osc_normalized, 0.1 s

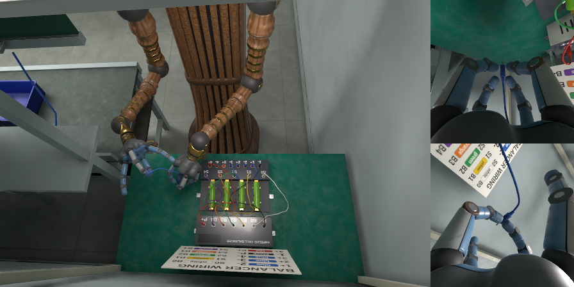R 645 -215 455, 82 58 0, 5 -8 100, 4, tips 0 -11 161, 116 0 177, 0 12 161, -116 0 177. L 603 -151 190, 47 -46 -75, 12 88 -46, 31, tips 0 26 177, 24 0 176, 0 -25 176, -24 0 176. Base. Camera 931 175 1466, -39 -11 -92, -4 99 -10

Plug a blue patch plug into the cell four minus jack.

[0.000, 0.000, 0.000, 0.000, 0.000, 0.000, 1.00, 0.000, 0.000, 0.000, 0.000, 0.000, 0.000, 0.000, 0.000, 0.000, 0.000, 0.000, 0.000, 0.000, 0.000, 0.000, 0.000, 0.000, 0.000, 0.68, 0.000, -0.007, 0.000, 0.000, 0.000, 0.000, 0.000, 0.000, 0.000, 0.000, 0.000, 0.000, 0.000, 0.000, 0.000]
